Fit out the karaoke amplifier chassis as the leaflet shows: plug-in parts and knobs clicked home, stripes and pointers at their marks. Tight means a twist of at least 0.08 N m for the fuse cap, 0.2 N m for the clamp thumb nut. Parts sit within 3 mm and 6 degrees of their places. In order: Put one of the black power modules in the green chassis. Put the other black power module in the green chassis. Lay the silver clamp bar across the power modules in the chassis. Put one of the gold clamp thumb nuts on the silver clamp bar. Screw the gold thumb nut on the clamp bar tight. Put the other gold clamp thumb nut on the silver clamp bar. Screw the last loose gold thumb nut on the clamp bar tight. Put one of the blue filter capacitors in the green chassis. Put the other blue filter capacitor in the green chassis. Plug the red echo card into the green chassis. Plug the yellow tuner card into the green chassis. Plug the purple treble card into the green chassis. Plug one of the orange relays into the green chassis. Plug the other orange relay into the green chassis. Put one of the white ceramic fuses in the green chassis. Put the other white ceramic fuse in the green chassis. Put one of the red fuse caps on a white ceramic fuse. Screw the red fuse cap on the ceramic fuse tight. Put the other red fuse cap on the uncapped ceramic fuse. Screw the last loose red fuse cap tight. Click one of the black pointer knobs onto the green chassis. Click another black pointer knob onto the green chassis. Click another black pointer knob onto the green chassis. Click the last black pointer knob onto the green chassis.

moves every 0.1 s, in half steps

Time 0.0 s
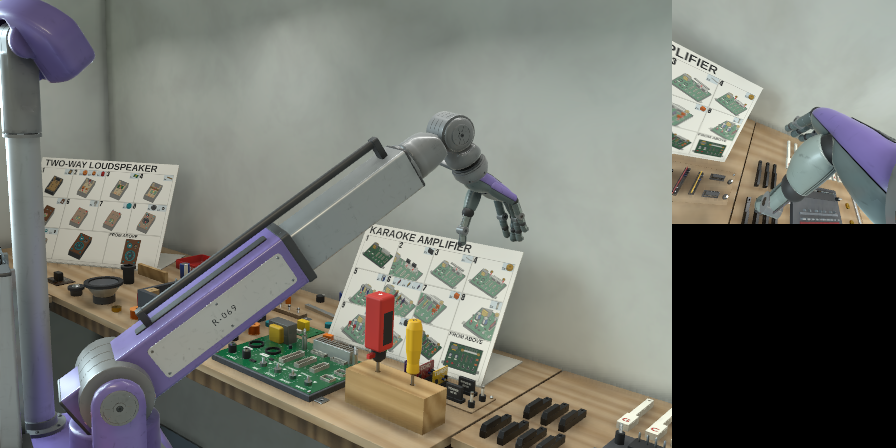C512 R575578601500600500588500547093t515490622i521603619m504605623r487605619l472601598e532542577

R498498498
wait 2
R500500498e500500500
Re500500500
Re500498498
Re498498500
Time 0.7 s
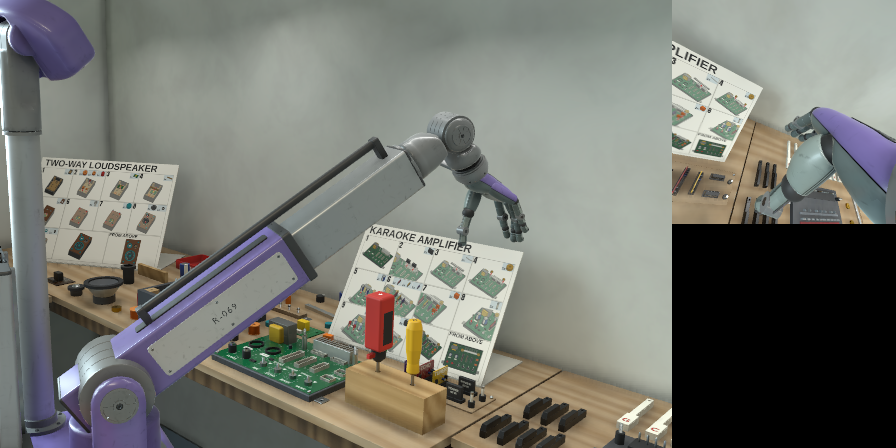C512 R575578601500600500588500547093t515490622i521603619m504605623r487605619l472601598e533542577

Re498496500
Re498498500
Re498496500
R498502498e498498500
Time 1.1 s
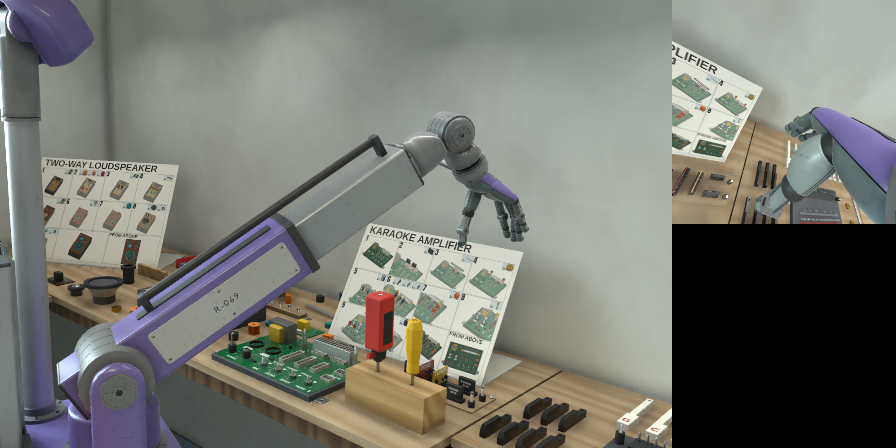C512 R575578601500600500588500547093t515490622i521603619m504605623r487605619l472601598e532541577

Re496496500
Re498496498
Re498496498
Re498494500
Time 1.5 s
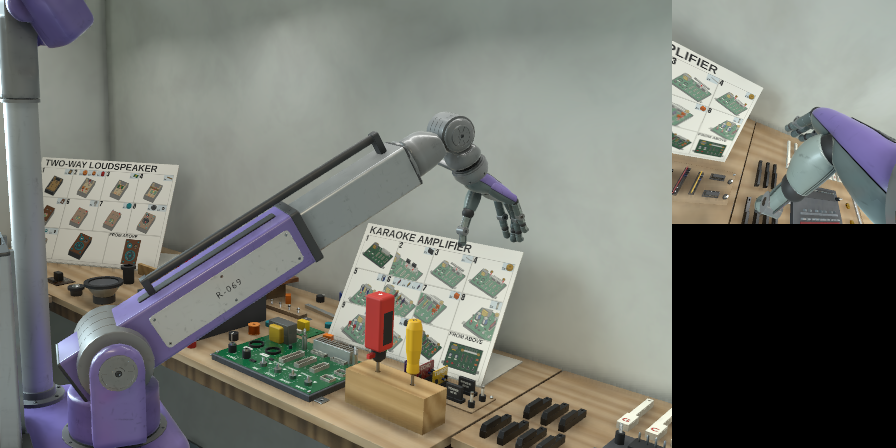C512 R575578601500600500588500547093t515490622i521603619m504605623r487605619l472601598e532540577

Re498494500
Re498494500
Re498496500
Re498494500
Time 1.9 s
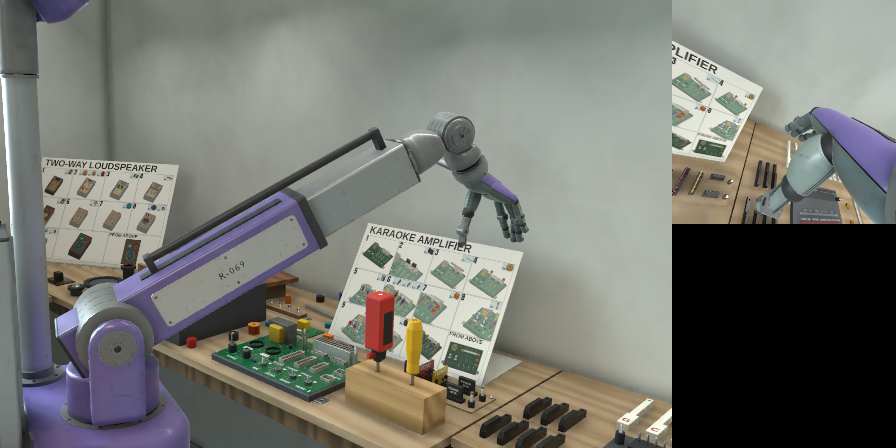C512 R575578601500600500588500547093t515490622i521603619m504605623r487605619l472601598e531539576

Re498494500
Re496492500
Re498494498
Re498494498
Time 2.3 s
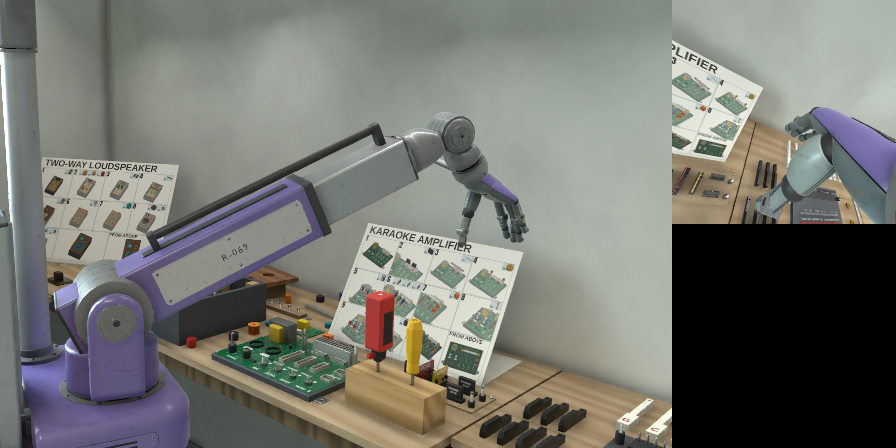C512 R575578601500600500588500547093t515490622i521603619m504605623r487605619l472601598e531538576

Re498494498
Re498494500
Re498494500
Re498492500
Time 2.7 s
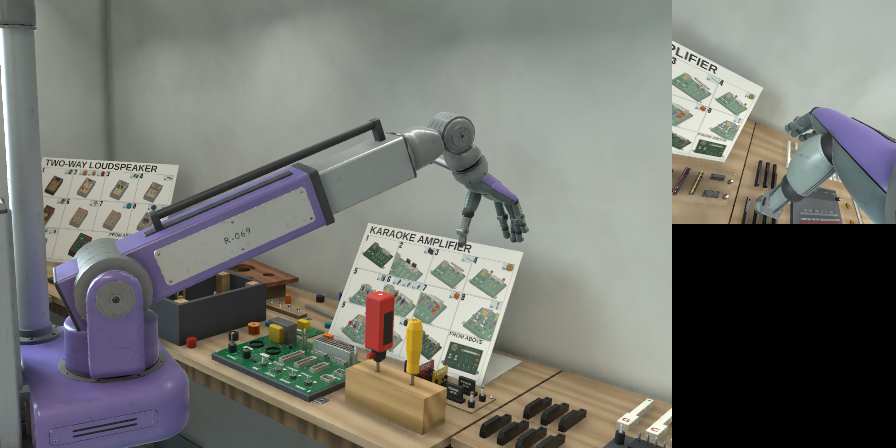C512 R575578601500600500588500547093t515490622i521603619m504605623r487605619l472601598e530537576

Re498492500
Re498492500
Re496492500
Re498494498
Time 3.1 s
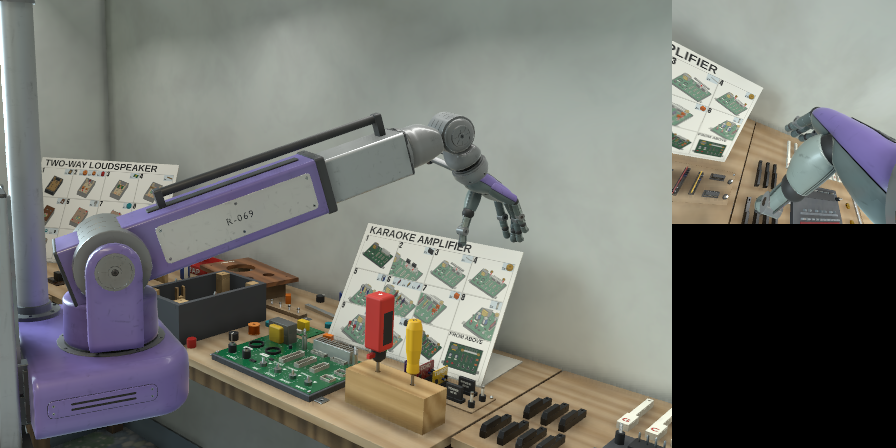C512 R575578601500600500588500547093t515490622i521603619m504605623r487605619l472601598e530535576

R500496498e500494498
Re498492500
Re500496500
Re498494498
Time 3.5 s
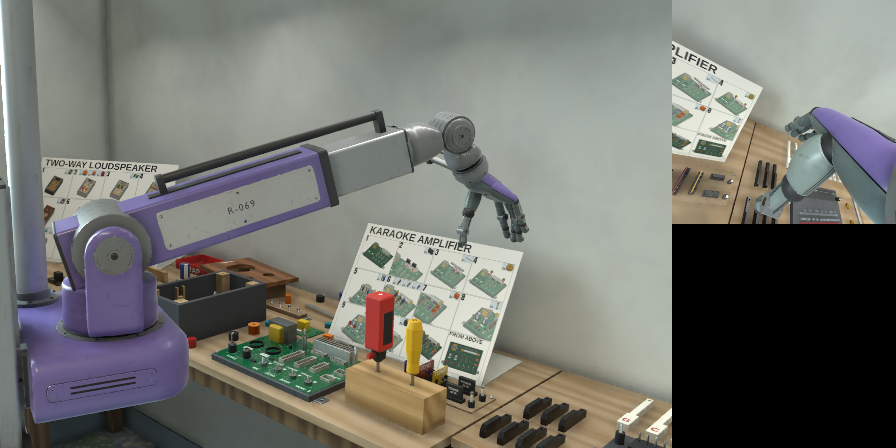C512 R575578601500600500588500547093t515490622i521603619m504605623r487605619l472601598e530534576

R498496498
Re498496500
hold
hold
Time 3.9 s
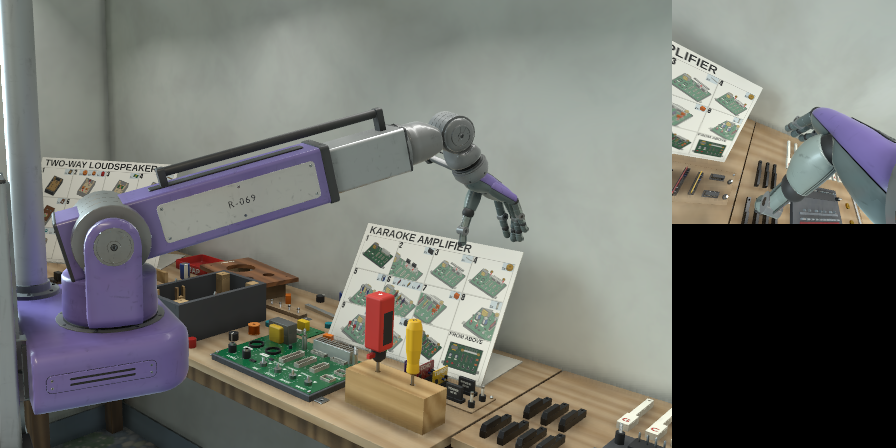C512 R575578601500600500588500547093t515490622i521603619m504605623r487605619l472601598e529534576

hold
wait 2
Ri499500500m500494501r500499500
Ri497500500m500474499r500482503l500494503
Ri495500500m501447484r501452496l501474507
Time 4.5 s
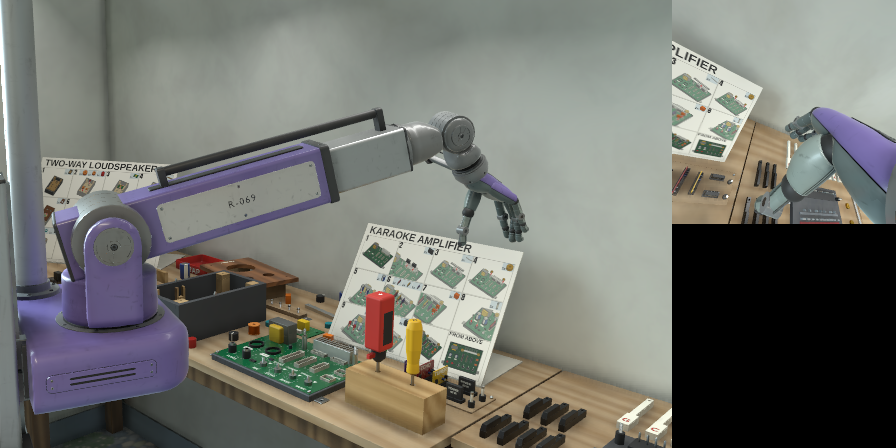C512 R575578601500600500588500547093t515490622i520603619m504596624r487601621l472600599e529534576

Rm502442468r502438475l507445495
Ri497500500m502460467r503448462l509441475
Rr503472463l508460467
Rm501495490r501491483l503485477
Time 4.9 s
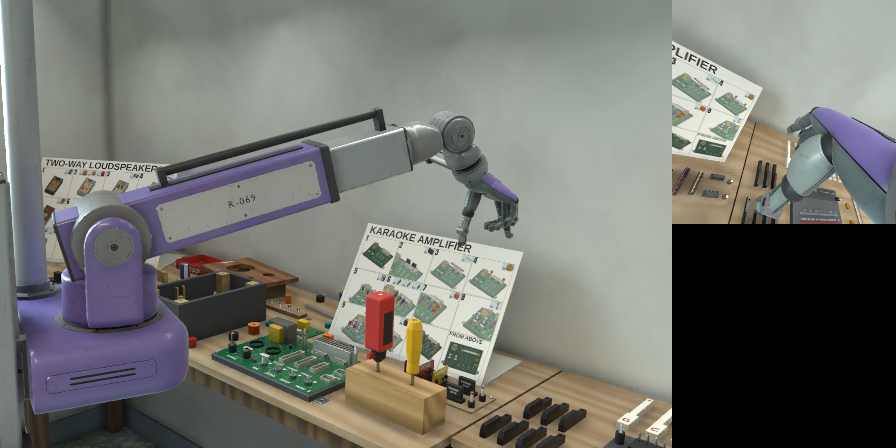C512 R575578601500600500588500547066t515490622i516603619m506538591r490534588l479536583e529534576

Rr501498495l503496489
Rr500499497l502498495 B500500501
Rr501499495 B502501510
B505502525
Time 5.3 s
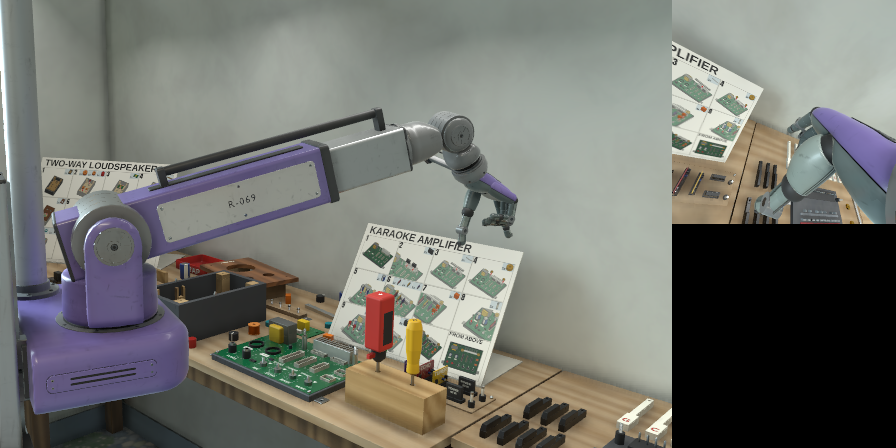C512 R574578603500600500588500548065t515490622i515603619m506537587r491531580l482532571e529534577

Rr500500498 B508504542
B510505556
B511506564
B511507566
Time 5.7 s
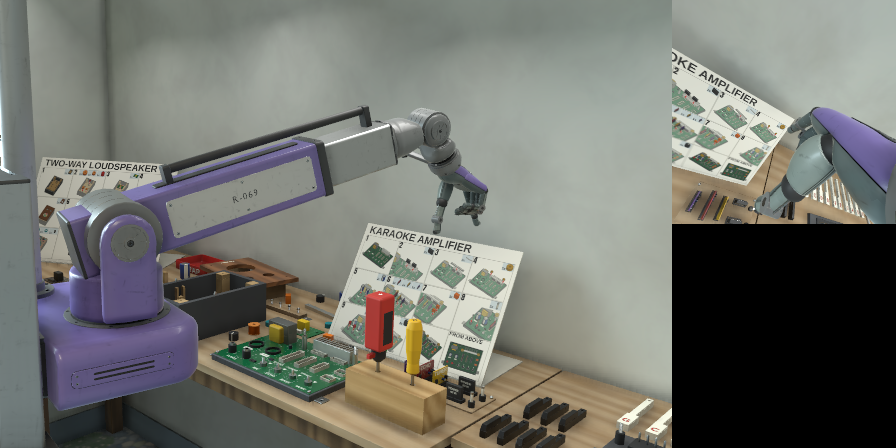C512 R565578627500600500581500559065t515490622i515603619m506537587r491531578l482532570e522534599

B511506562
B509505552
B506503538
B503502520
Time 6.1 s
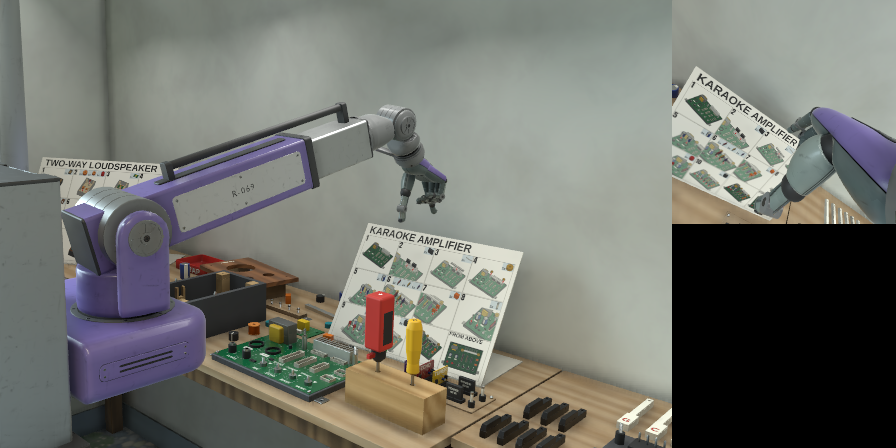C512 R547578658500600500569500572065t515490622i515603619m506537587r491531578l482532570e512534620

hold
hold
hold
R493496476500490500500t500503500i500498501
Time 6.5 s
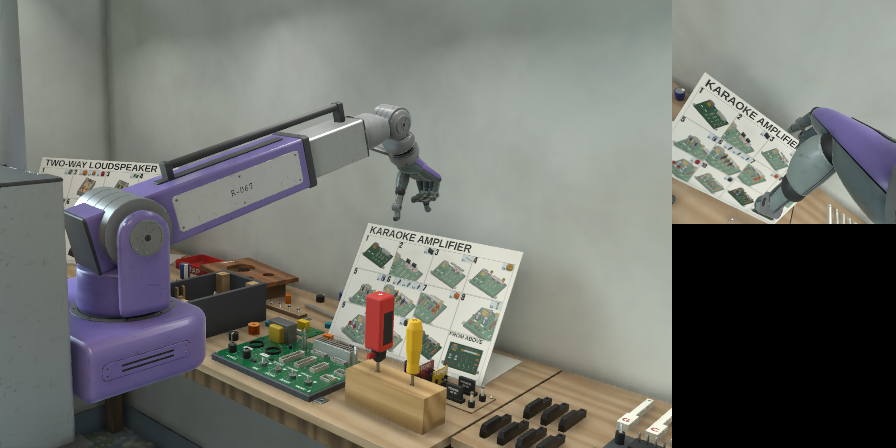C512 R546578660500600500569500573065t515490622i515603619m506537587r491531578l482532570e511534621

R486498449500480500500t500506500i500495502
R479506421500470500500t500509500i500492502
R475516405500462500500t500510500i500491502
R474532401500458500500t500511500i500490502
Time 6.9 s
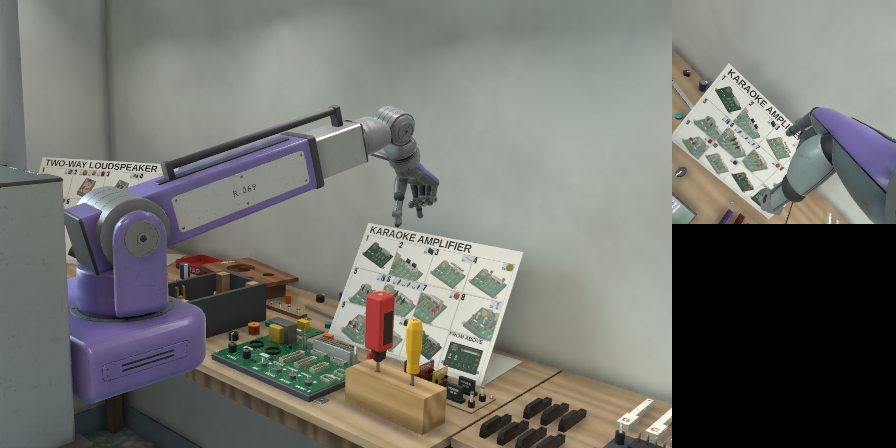C512 R542579646501600500554500584052t515499622i515595621m506537587r491531578l482532570e510535607

R475548405500458502500t500511500i500494501
R479566417500456502500t500511500i500495501
R482580431500456502500t500508500i500494501
R488594450500456502500t500506500i500492501
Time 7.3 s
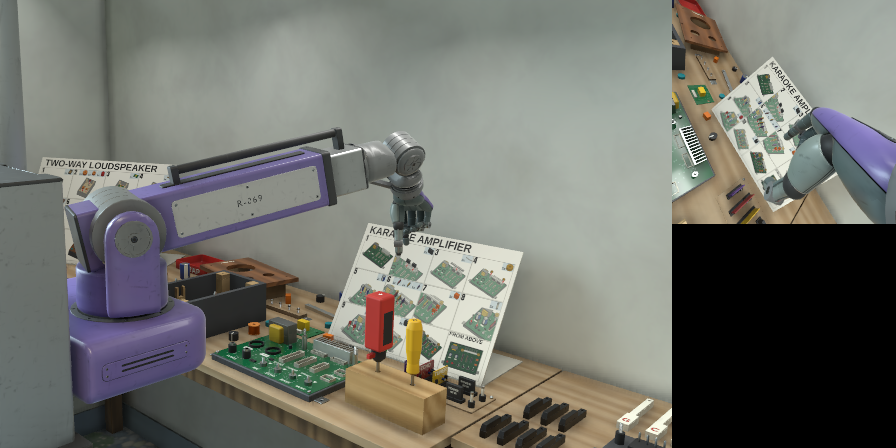C512 R538592630501600500526500597035t515512622i516587622m506537587r491531578l482532570e512546590

R491598466500460502500t500504500i500490501
R497588480500464500500t500504500
R496568490500472500500t500497500i500494500
R498540496498484500500t501512498i501481498m500498497r500499496l501500498
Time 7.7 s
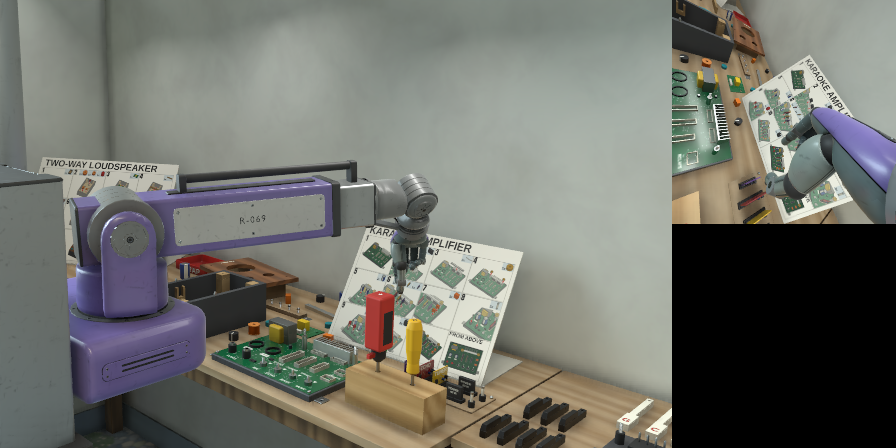C512 R537610625500600501501499600026t515516622i516577623m506537587r491531578l482532570e517561586

R500518498t500497500i499503500m500499500r500500499l500501501
Rt499500500i499504500m500500501
R500500500t499498500i499509500r500500501
Rt500501500
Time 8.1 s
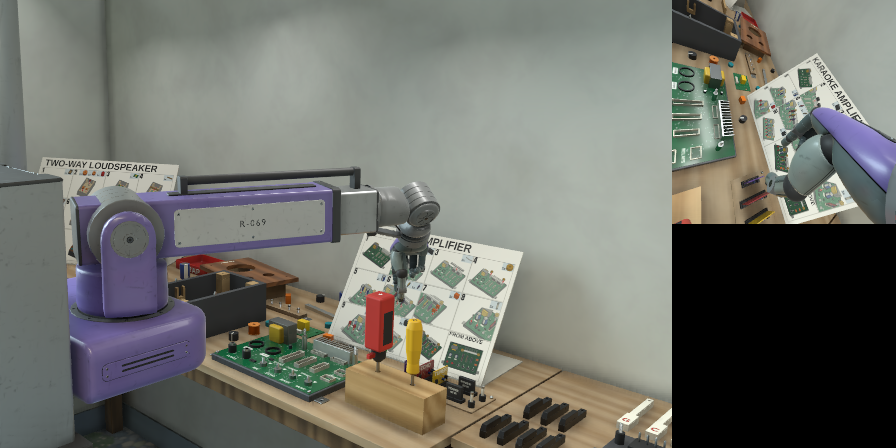C512 R537613625500600500498500600025t515517622i515576623m507536587r491532578l482532570e518563587

hold
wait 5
R498498498
hold
hold
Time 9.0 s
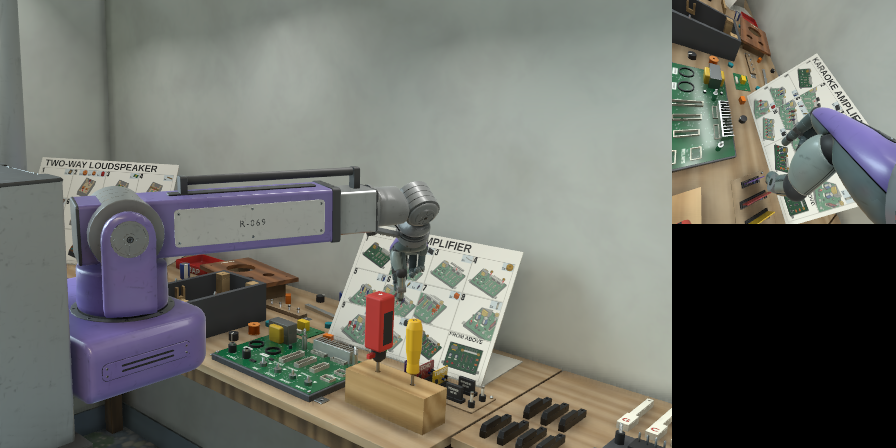C512 R536612625500600500498500600024t515518622i515577623m507536587r491531579l482533571e518563587

hold
R508476508
R517456519
R537458539
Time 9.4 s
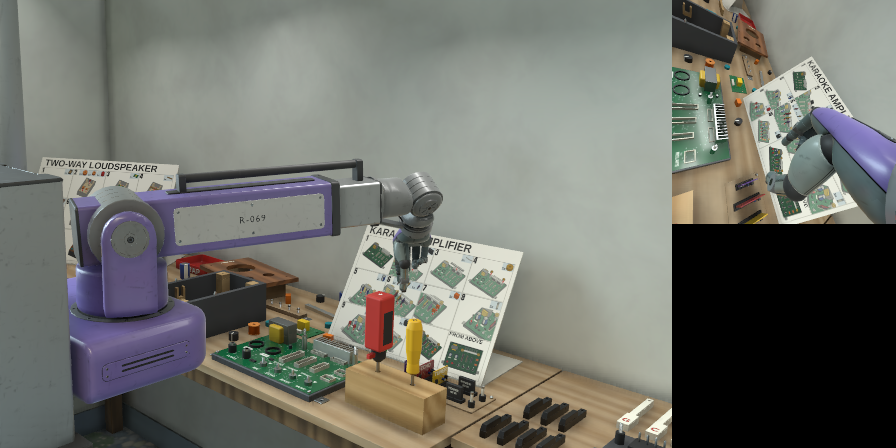C512 R538608627500600500498500600024t515518622i515577623m507536587r491531579l482533571e519559589

R548474552
R539488539
R515494517
R500498500502500500500
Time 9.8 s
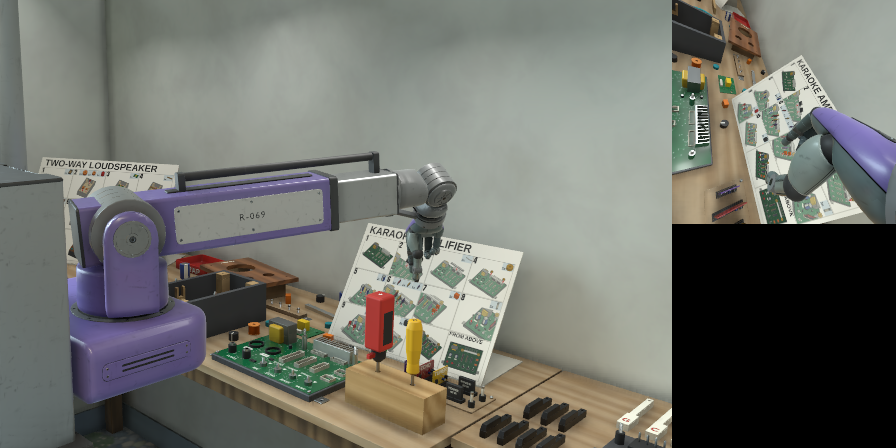C512 R545605634500600500498500600024t515518622i515577623m507536587r491531579l482533571e527556595

hold
hold
R500498498 B504500501
B512499501
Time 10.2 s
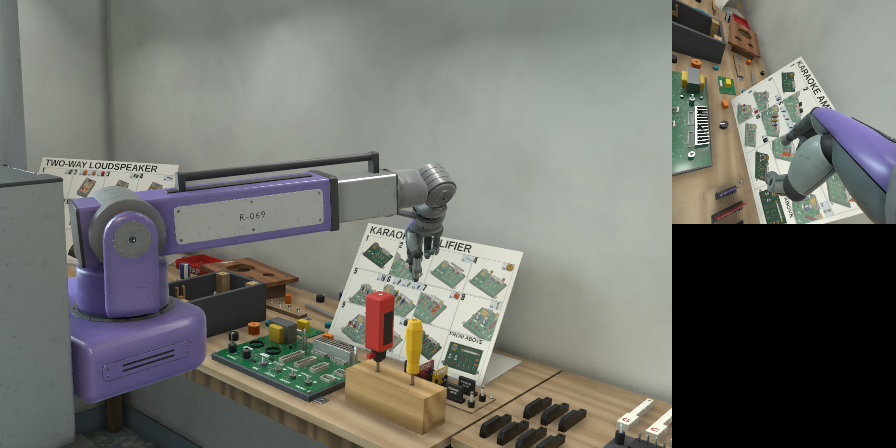C512 R545605635500600500498500600024t515518622i515577623m507536587r491531579l482533571e527556596

B520498500
B520498500
B512499500
hold
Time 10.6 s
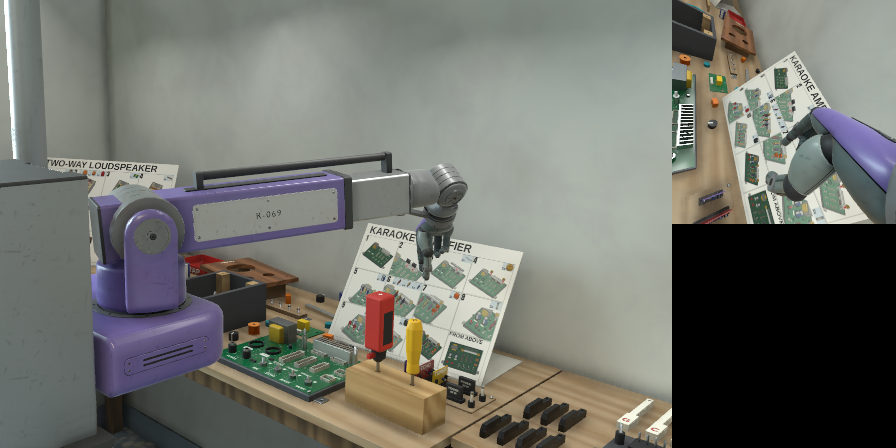C512 R551605639499600500498500600024t515518622i515577623m507536587r491531579l482533571e532556600

hold
hold
hold
R509498474500508500500
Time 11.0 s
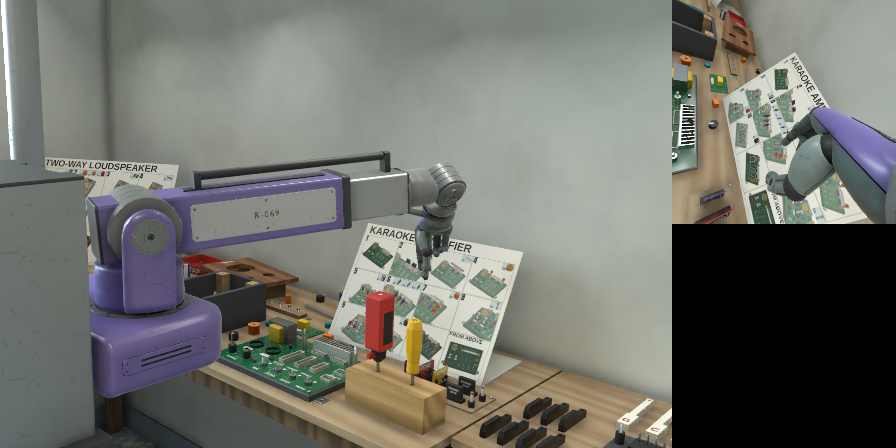C512 R550605639500600500498500600024t515518622i515577623m507536587r491531579l482533571e532556600

R520498445500514500500
R531504415500516500500
R540516399500512500500
R540532393500498500500
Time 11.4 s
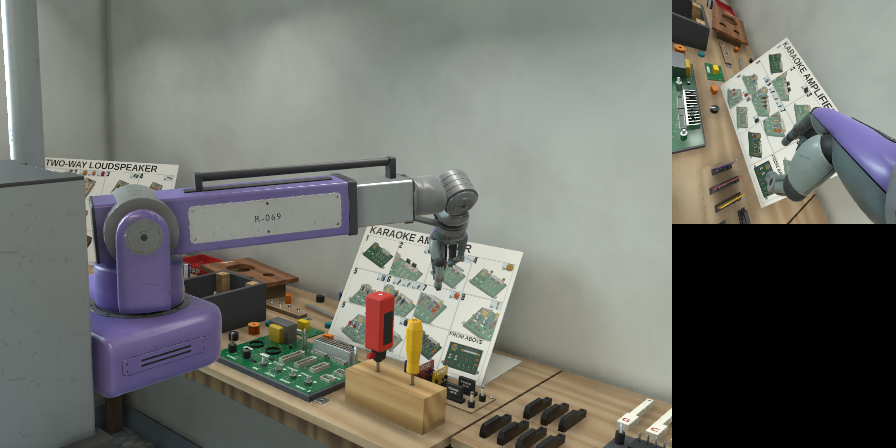C512 R556606624500600501507499600024t515518622i515577623m507536587r491531579l482533571e534558588

R540548399500482500500
R535566413498460500500
R529580429498442498500
R520582449498430498500
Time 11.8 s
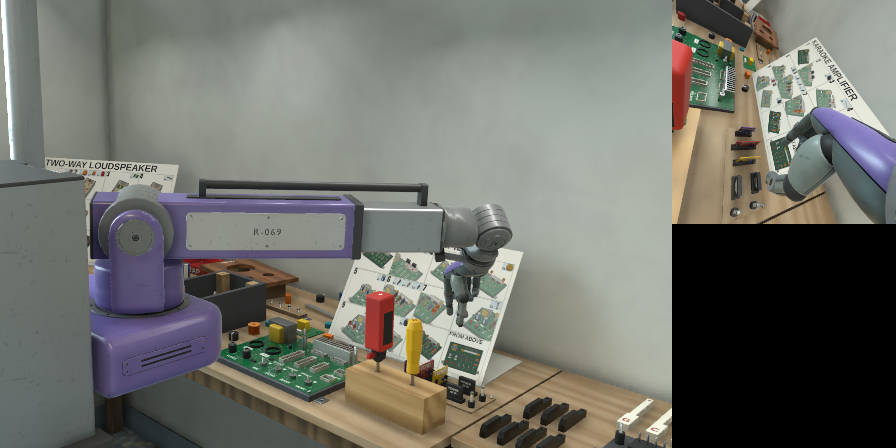C512 R563621605500600501478499597024t515518622i515577623m507536587r491531579l482533571e547568574

R513578468498426500500
R509574482498426500500
R504570490498430500500
R500560496498448500500
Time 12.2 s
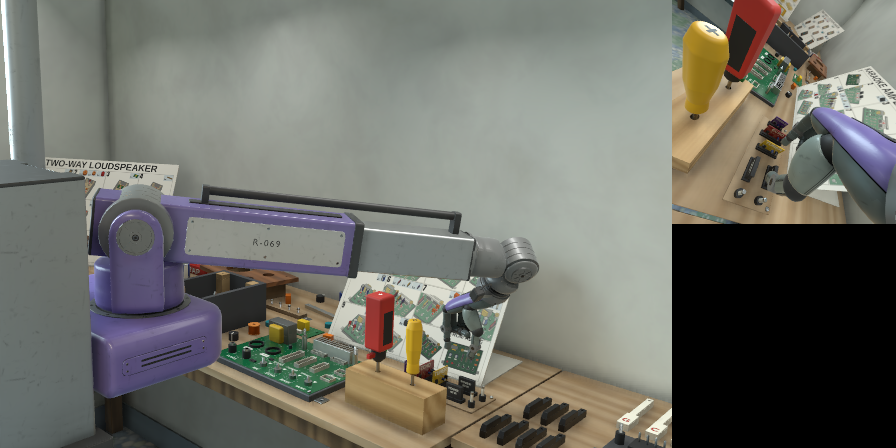C512 R565636601500600501434500575024t515518622i515577623m507536587r491531579l482533571e560581577

R500548498498468500500
R498530500500486502500
R498514500
R498504500500500500500
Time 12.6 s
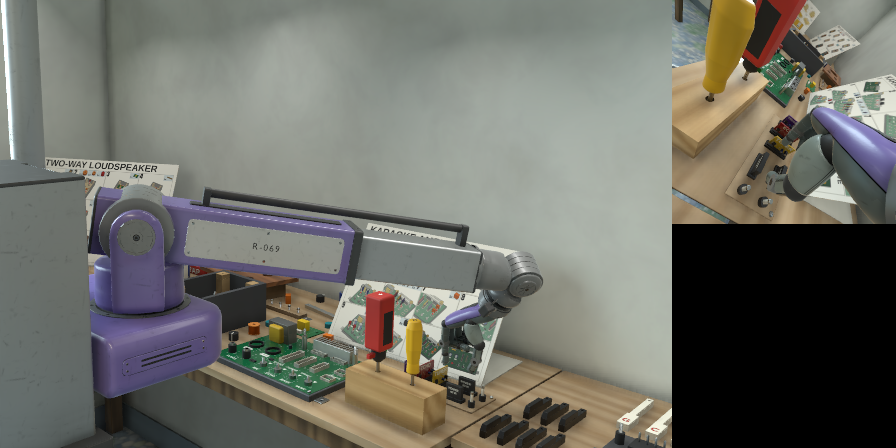C512 R565642601499600501427499569024t515518622i515577623m507536587r491531579l482533571e564588579

hold
R498500500
hold
hold
R500498500
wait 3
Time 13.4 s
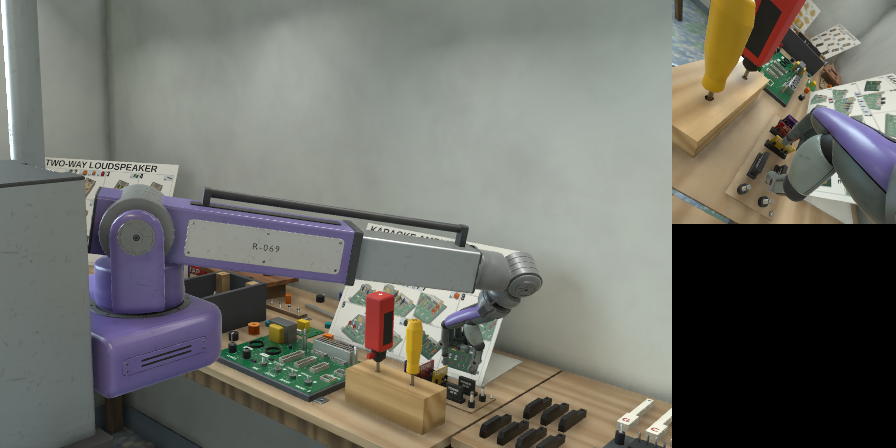C512 R565642601500600500427500569024t515518622i515577623m507536587r491531579l482533571e564588579

R496514496500498500500
R494528494500496500500
R496532494
R498528496500498500500
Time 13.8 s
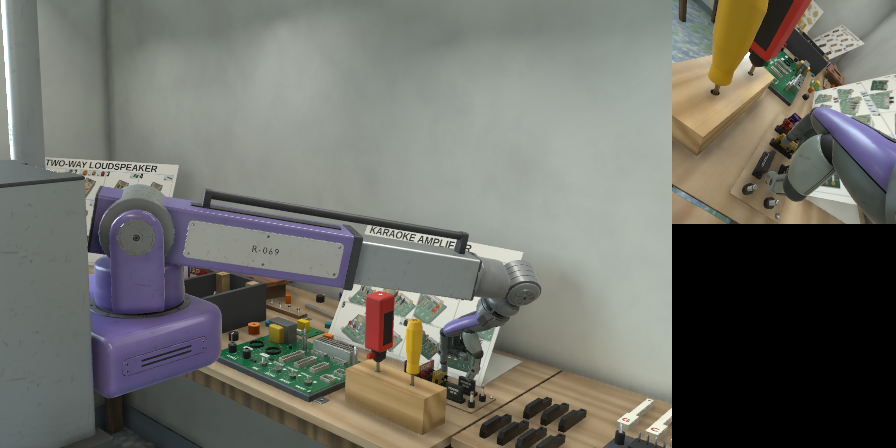C512 R564647601500600500426500567024t515518622i515577623m507536587r491531579l482533571e563592579

R498528498
R498528498
R498522500
R498514498
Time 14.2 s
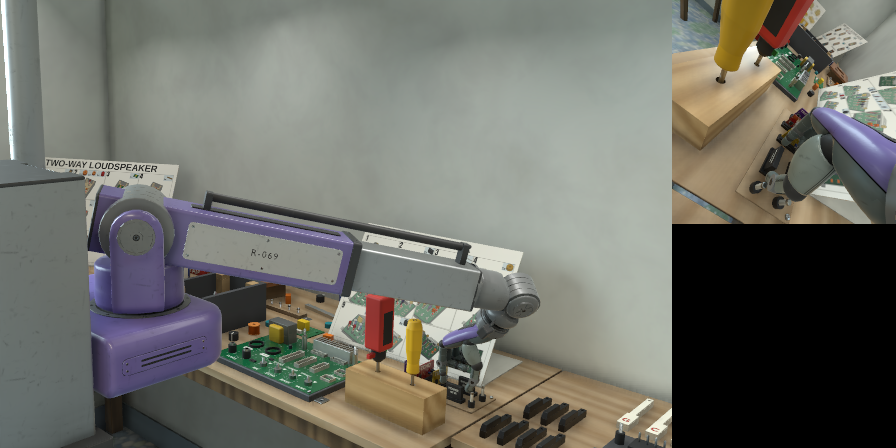C512 R564652600500600500426500567024t515518622i515577623m507536587r491531579l482533571e564597579

R498506500
R500502498
R500500500
hold
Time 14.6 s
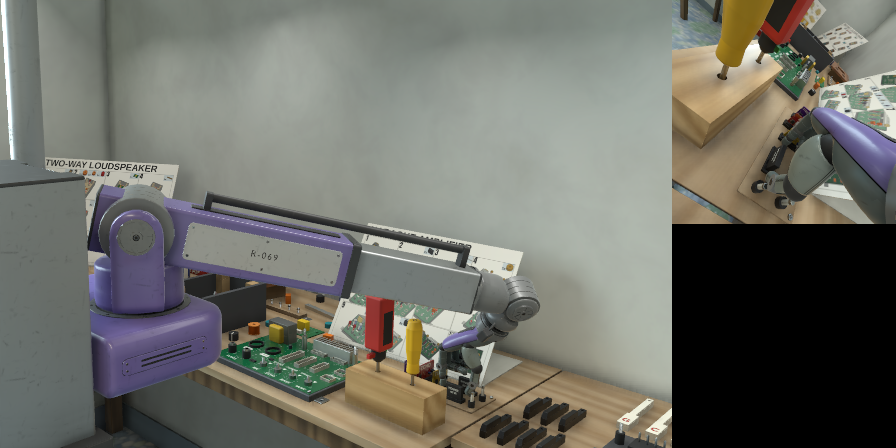C512 R564653600500600500426500567024t515518622i515577623m507536587r491531579l482533571e564598579

hold
hold
Rt500504500i500497500
Rt500505500i500495500
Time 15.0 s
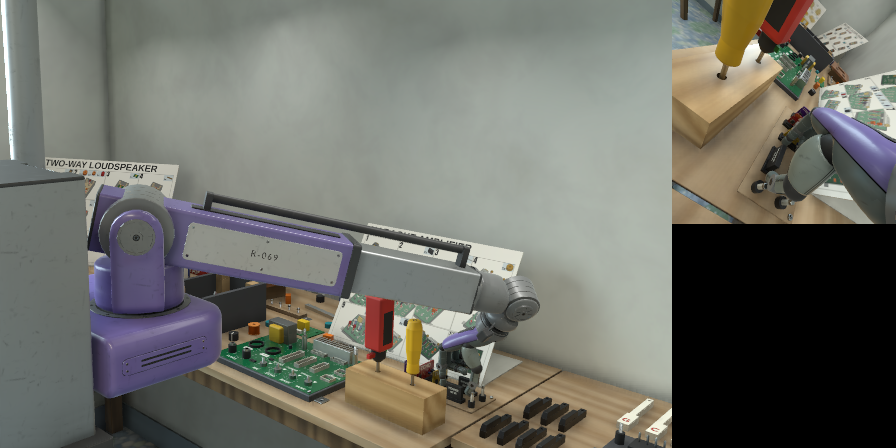C512 R564653600500600500426500567023t515518622i515577623m507536587r491531579l482533571e564598579

Rt500505500
Rt500504500i500496500
Rt500504500i500497500
Rt500501500i500499500
Rt501505498i501495499m500500499r500500498l501500499
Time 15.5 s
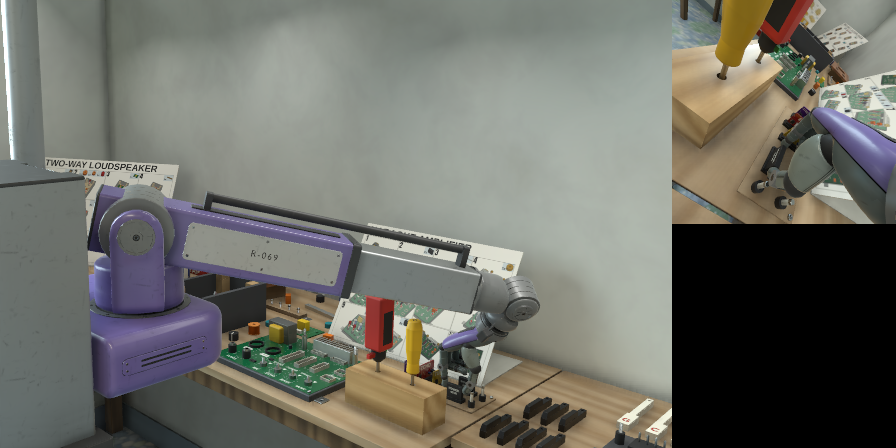C512 R564653600500600500426500567016t515523622i515572623m507536587r491531579l482533571e564597579

Rt501512496i502488498m500498496r500499496l501499496
Rt501518495i502482497l502499496
Rm500498496r500499496l502499496
Rm500498496r500499496l502500496
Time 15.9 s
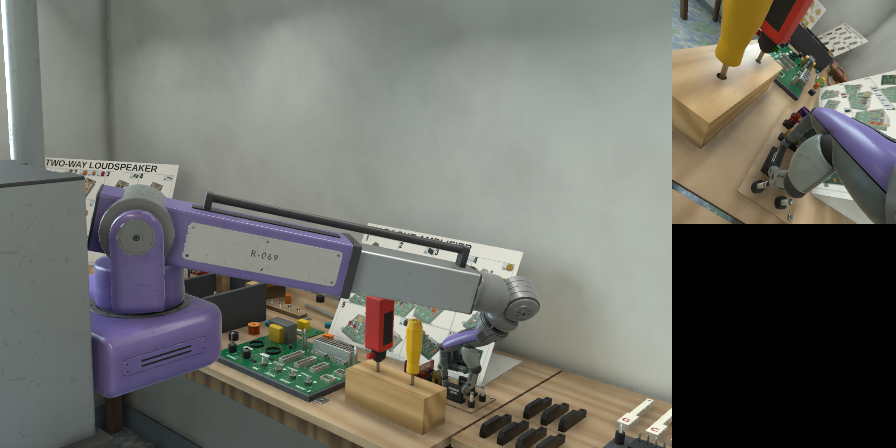C512 R564653600500600500426500567013t515525621i515571623m507534583r491531575l483531566e564598579

R498494500m500498496r500499496l501499496
R498482500t502516495m500499496r500499496l501499496
R498464498m500499496r500499496l500499496
R494446508m500499496r500499496
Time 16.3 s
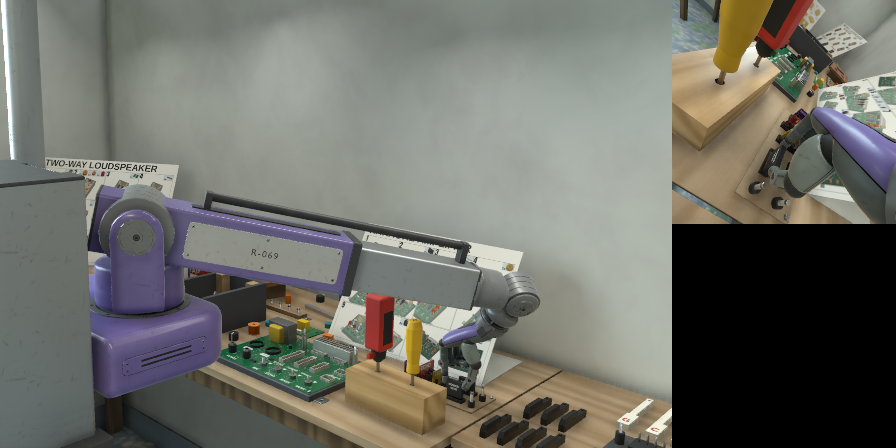C512 R564650600500600500426500567012t515525621i515571623m507533578r492529571l484530561e563595579

R485430523m500499496r500499496l500500497
R470436549m500499496r500499496
R453458574
R441482590m500500497r500500496l500501499
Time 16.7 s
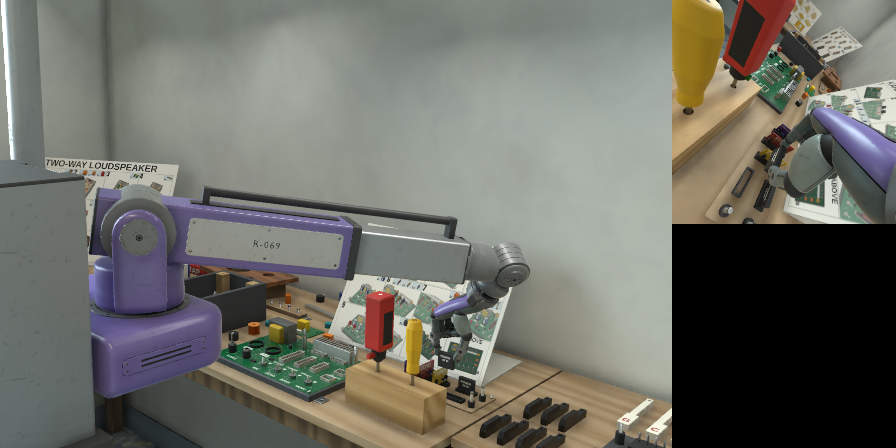C512 R559639610500600500426500567011t515525621i515571623m507532574r492528567l483530558e558585587

R435494594
R429496590502502500500
R423498583m500501498r500501498
R415498577
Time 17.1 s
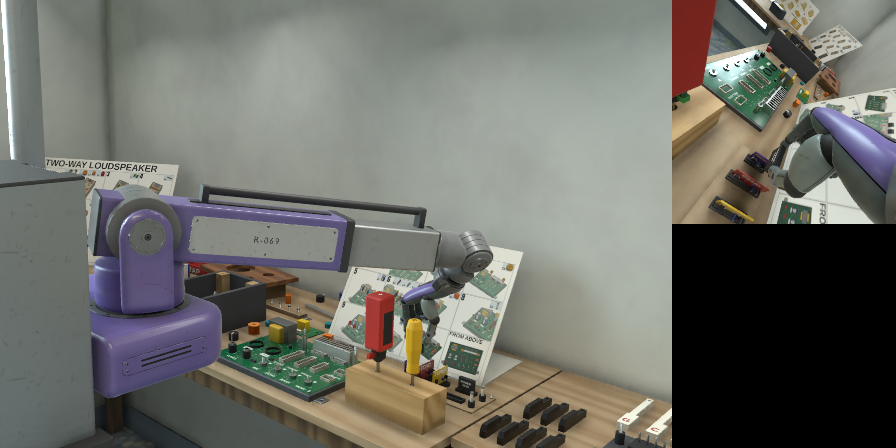C512 R547638626500600500426500567011t515525621i515571623m507532572r492528565l483531556e545584602

R409500569
R402498559
R398498550
R392498542500502502500
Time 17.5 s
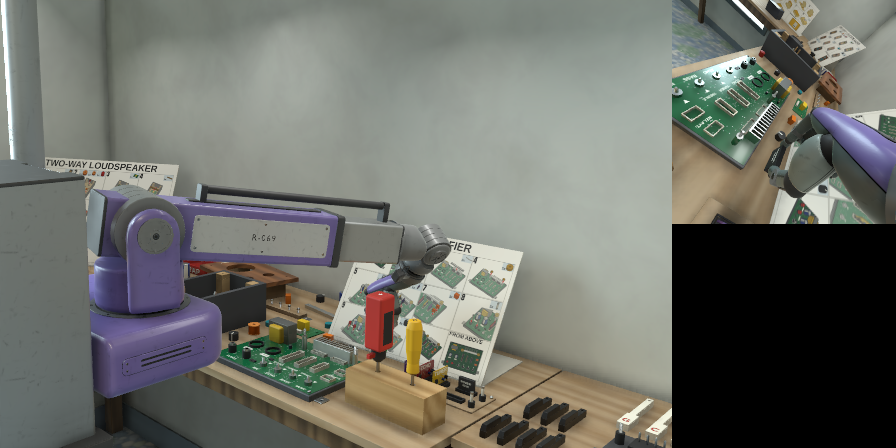C512 R526638641500600500426500567012t515525621i515571623m507533570r492529564l483531556e528584612

R389500534
R389500526
R391498520
R411506515
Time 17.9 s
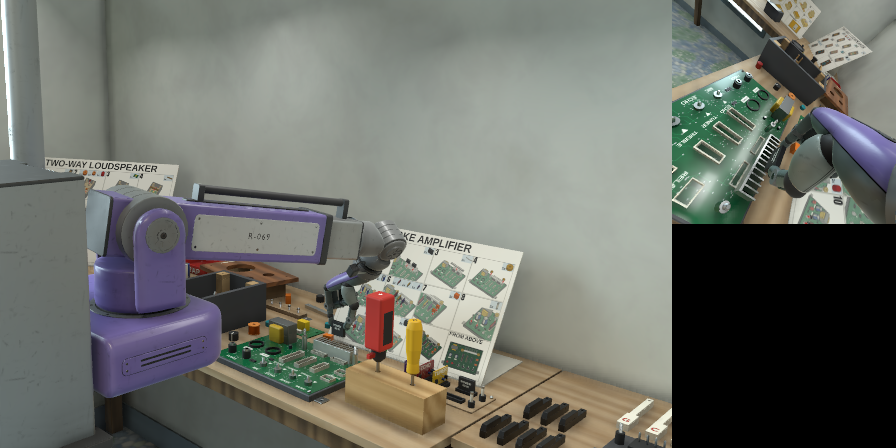C512 R507638647500600499427500568012t515525621i515571623m507533570r492529564l483531556e508583616

R444518508
R474524503502502500500
R492516500
R498508498
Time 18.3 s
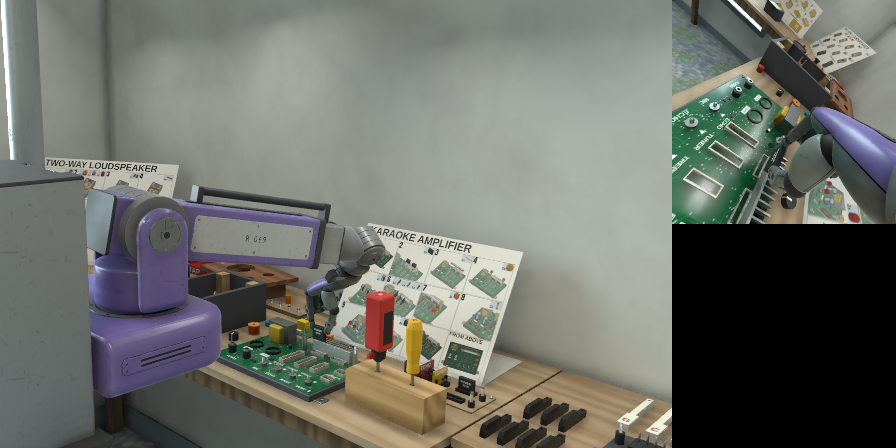C512 R496642649500600500427500569012t515525621i515571623m507533570r492529564l483531556e500586616

hold
R500500498
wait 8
R502500496
hold
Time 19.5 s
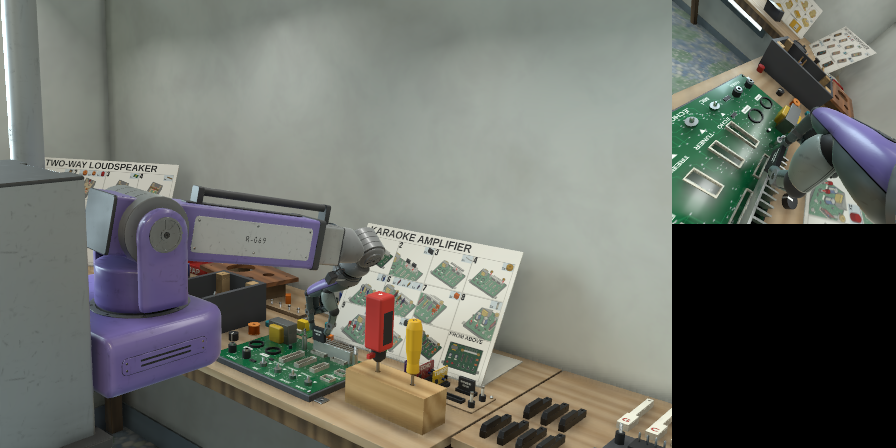C512 R496642649500600500427500569012t515525621i515571623m507533570r492529564l483531556e501587616

hold
hold
R500506498502498502500
R502514498502496504500
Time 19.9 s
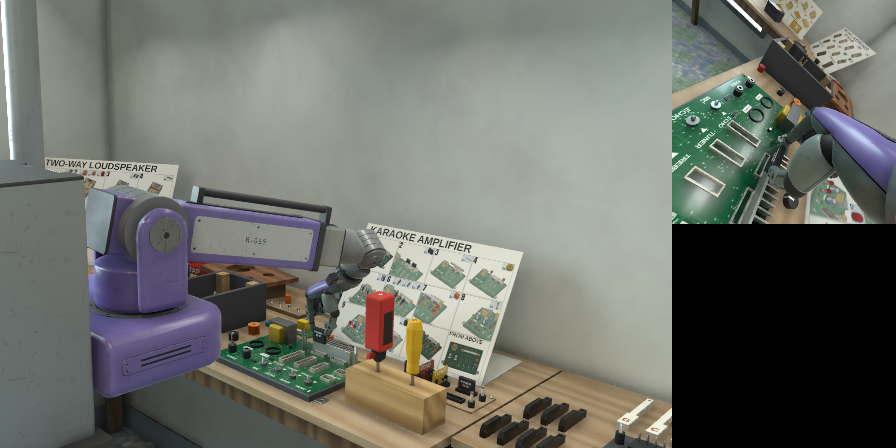C512 R496643648499600501427499568012t515525621i515571623m507533570r492529564l483531556e501587616

R502520498
R500522498500498502500
R500520498
R500518498
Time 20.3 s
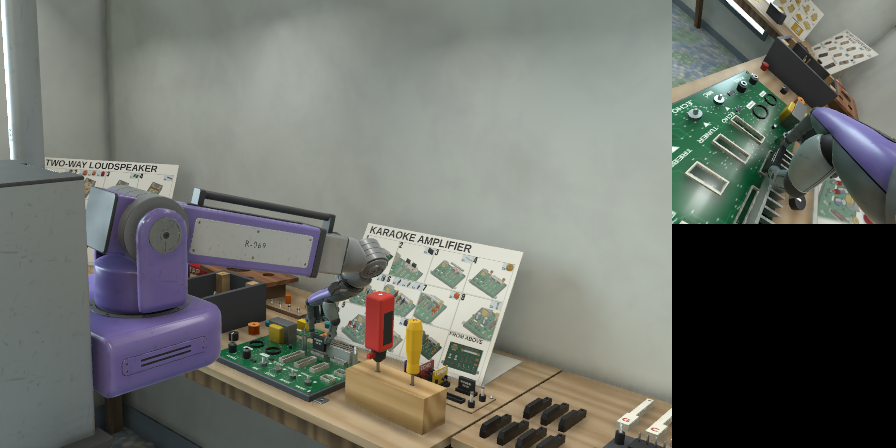C512 R496648648498600501426498567012t515525621i515571623m507533570r492529564l483531556e502592616

R500516498
R500516498t501515496i502482496
R500516500
hold
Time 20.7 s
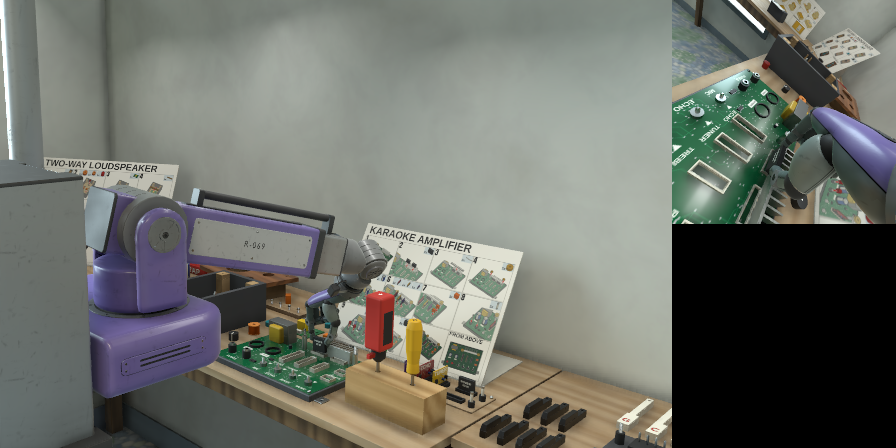C512 R496648648499600500426499567011t514526620i515571623m507533570r492529564l483531556e502592616

R500516502
hold
hold
R502510502
R502504502
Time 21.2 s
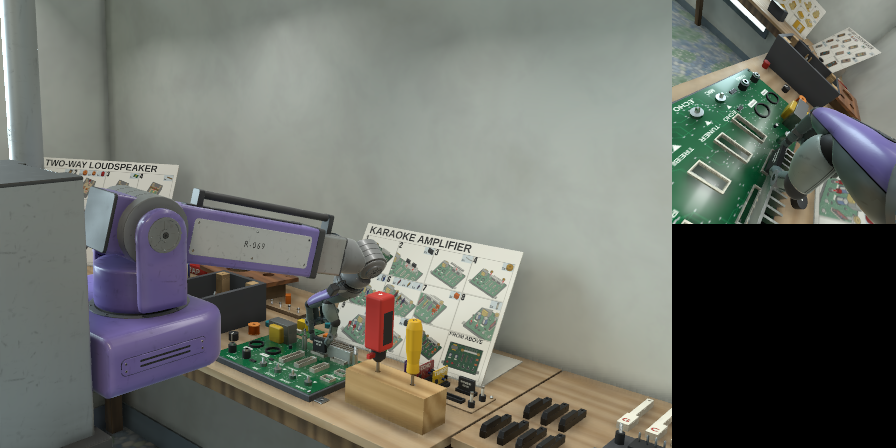C512 R496648648499600500426499567011t514526620i515571623m507533570r492529564l483531556e502592616

R500502504
R500502506
Rt501517496i502484497
R500506502
